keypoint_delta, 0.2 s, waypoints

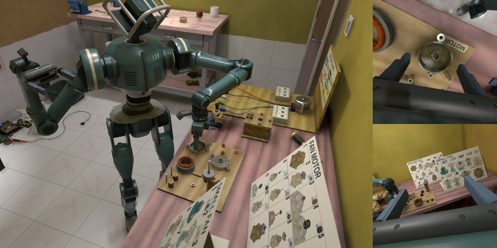R -427 424 826, 84 7 -53, -53 2 -85, 110. L 72 744 934, 0 100 0, 21 0 98, 92. Base. Camera 804, 2 57 82, 100 -3 0

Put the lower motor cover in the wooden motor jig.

R500500500 L501503500499501499498500500
